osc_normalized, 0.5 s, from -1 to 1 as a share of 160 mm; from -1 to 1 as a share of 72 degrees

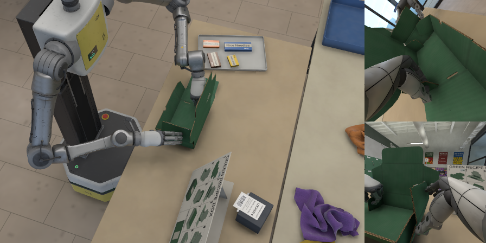R 517 -154 104, 41 61 -67, 87 -4 49, 102, tips 10 -5 133, 24 113 135, 6 112 135, -12 113 131. L 574 112 34, 29 4 -96, -15 99 0, 0, tips 17 -35 120, 21 -49 119, 7 -49 65, -11 -47 60. Base. Camera 906 -1062 1713, -19 52 -83, 94 35 1

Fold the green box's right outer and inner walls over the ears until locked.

[-0.319, 0.087, 0.011, 0.051, -0.099, 0.026, -1.00, 0.000, -0.016, 0.001, 0.000, 0.000, 0.000, 0.000, 0.000, 0.000, 0.000, 0.000, 0.000, 0.000, 0.000, 0.000, 0.000, 0.000, 0.000, 1.00, 0.000, 0.000, 0.000, 0.000, 0.000, 0.000, 0.000, 0.000, 0.000, 0.000, 0.000, 0.000, 0.000, 0.000, 0.000]
